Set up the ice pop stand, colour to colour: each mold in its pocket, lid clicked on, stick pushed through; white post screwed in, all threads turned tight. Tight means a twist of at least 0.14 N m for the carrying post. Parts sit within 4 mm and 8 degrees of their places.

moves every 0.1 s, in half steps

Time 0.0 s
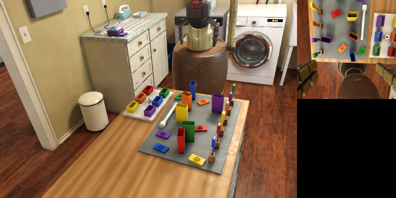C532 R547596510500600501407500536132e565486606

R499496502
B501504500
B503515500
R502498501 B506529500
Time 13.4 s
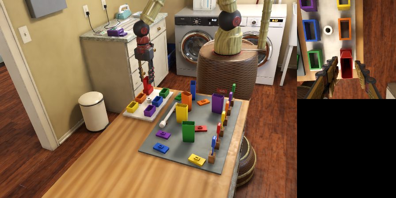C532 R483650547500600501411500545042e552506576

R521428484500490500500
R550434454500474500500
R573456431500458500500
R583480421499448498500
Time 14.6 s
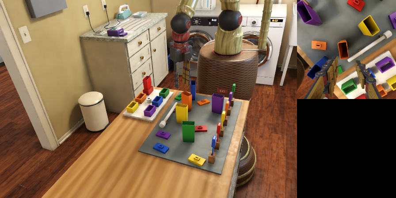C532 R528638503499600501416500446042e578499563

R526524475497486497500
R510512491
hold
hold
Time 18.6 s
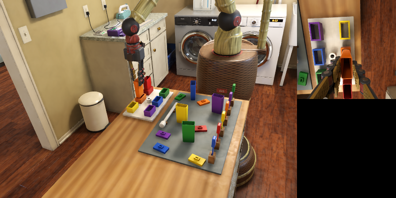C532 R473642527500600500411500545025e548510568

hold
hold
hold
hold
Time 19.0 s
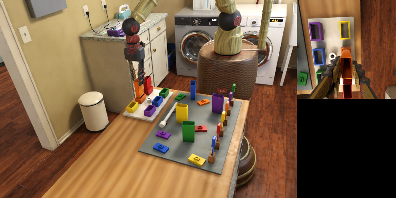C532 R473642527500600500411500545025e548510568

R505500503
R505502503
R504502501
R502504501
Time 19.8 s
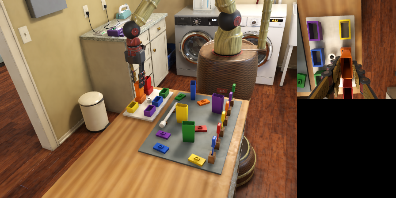C532 R473646527500600500411500545025e547512567

R502506501
R504506501
R504508501
R502510501
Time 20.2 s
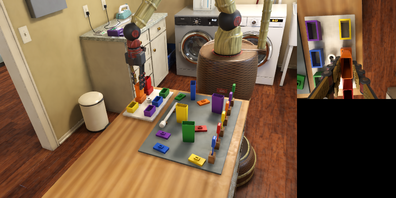C532 R474649527500600500411500545025e546513567

R502508501
R502506501
R502506501
R502506501
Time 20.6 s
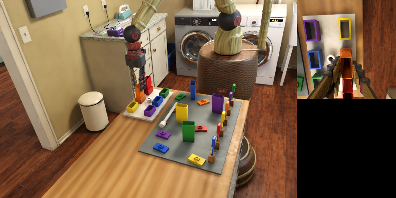C532 R473651527500600500411500545025e545514566

R502502501
hold
hold
R502500501500500500516
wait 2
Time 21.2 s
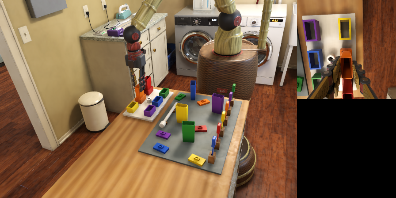C532 R473651527501600500411501545025e544514566

hold
hold
hold
hold
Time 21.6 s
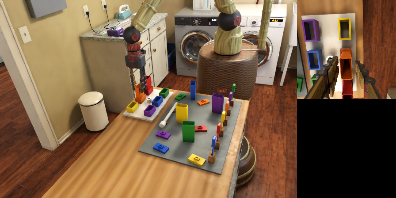C532 R473652527501600500411501545042e544515566

R504494501
R504488501
R502460501
R507432496500504500500
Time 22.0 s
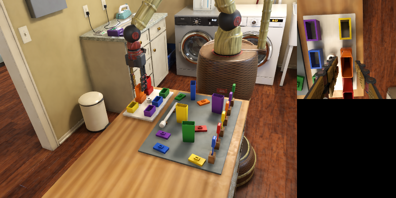C532 R474649527501600500411500545042e546513567

R532430471500520500500
R558448446500538500500
R572470428500554500500
R575488423500564500500
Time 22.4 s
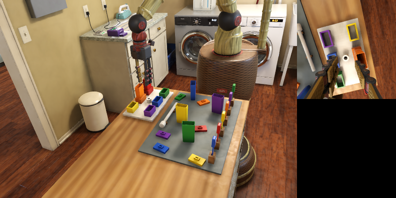C532 R482638518500600500422500562042e555507565

R574498425499570498500
R570498428498570499500
R571496430498570499500
R573496431498572501500
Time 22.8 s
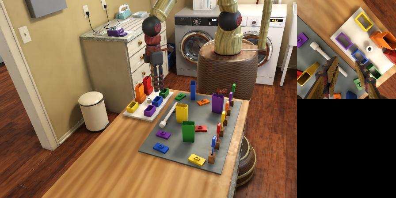C532 R499637500500600501469500595042e562506558

R573498429498572501500
R574498427498570499500
R577500422499566498500
R574506427499560498500
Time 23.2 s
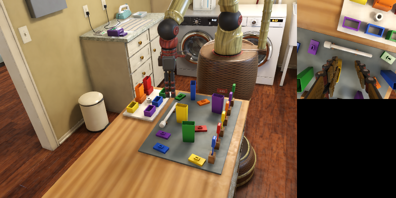C532 R515638483500600501521499598042e568507550

R556518444498544499500
R533524469498524499500
R513514488498510499500
hold
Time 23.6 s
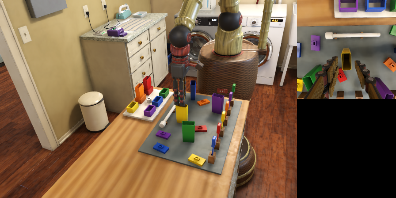C532 R523642474500600501542499591042e570510545

R501496504
hold
hold
R500500500
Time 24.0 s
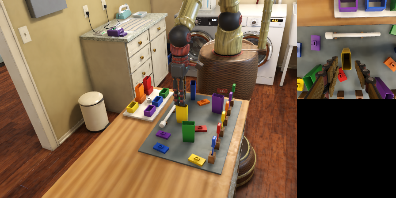C532 R523642475501600500542499591042e570510545

R501514502
R501530502
R501536502
R501534502
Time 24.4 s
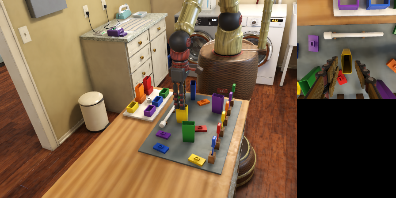C532 R523648475501600501542499591042e569512543

R501526502
R502516501
R502506501
hold
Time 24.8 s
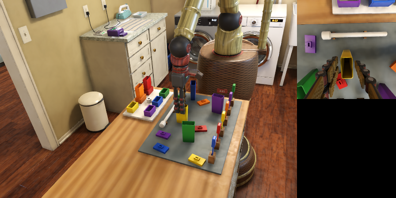C532 R523653474501600500542499591042e568514541

hold
R501496502500500500479
hold
hold
hold
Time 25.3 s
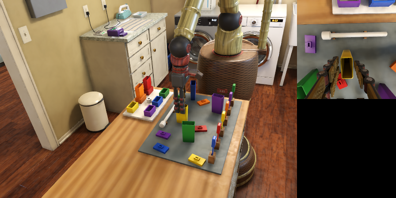C532 R523653474501600500542499591034e568514541

hold
hold
hold
hold
R499492502500500500494
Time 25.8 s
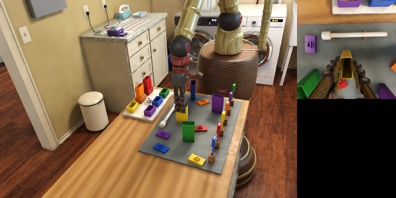C532 R523653474501600500542499591026e568514541

R492464508500494500500
R479434516500486500500
R446430533500462500500
R416448549500440500500
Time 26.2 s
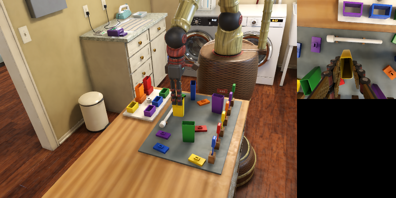C532 R517642478500600500529500596026e568510547

R403474554500428500500
R402488552501426502500
R408494551502424501500
R412494550502424501500
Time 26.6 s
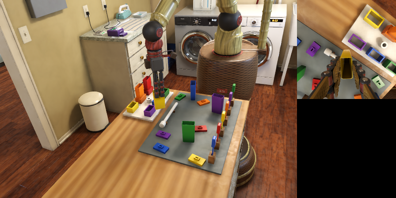C532 R496639489502600500474500597025e558511551

R412494552501424502500
R410494552499424502500
R404496554501426502500
R404502554501430502500
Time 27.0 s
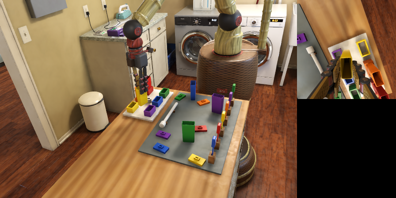C532 R478638499502600500431501572025e548515555

R426514542501448502500
R454522529501470504500
R481514513501486504500
hold
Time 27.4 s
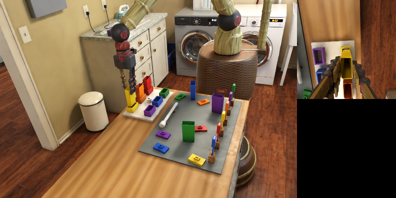C532 R463643507501600500411501545025e540520557

hold
hold
hold
R501498502
